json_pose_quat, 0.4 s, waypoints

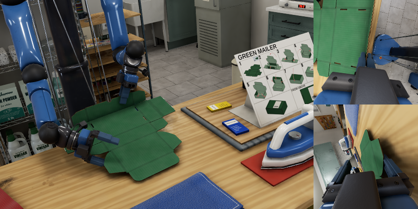R 691 -96 981, 49 76 -42, -22 -35 -91, 94. L 433 64 1038, 0 -41 -91, -100 -2 1, 7. Base. Camera 1638 -348 1624, -81 38 -44, 47 87 -11
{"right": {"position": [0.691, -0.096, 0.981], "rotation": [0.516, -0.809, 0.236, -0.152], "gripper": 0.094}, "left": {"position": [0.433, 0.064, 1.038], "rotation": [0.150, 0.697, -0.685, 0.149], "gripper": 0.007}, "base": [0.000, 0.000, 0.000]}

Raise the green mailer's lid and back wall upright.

{"right": {"position": [0.689, -0.077, 0.994], "rotation": [0.549, -0.787, 0.230, -0.162]}, "left": {"position": [0.430, 0.064, 0.997], "rotation": [0.146, 0.691, -0.691, 0.155], "gripper": 0.000}, "base": [0.000, 0.000, 0.001]}
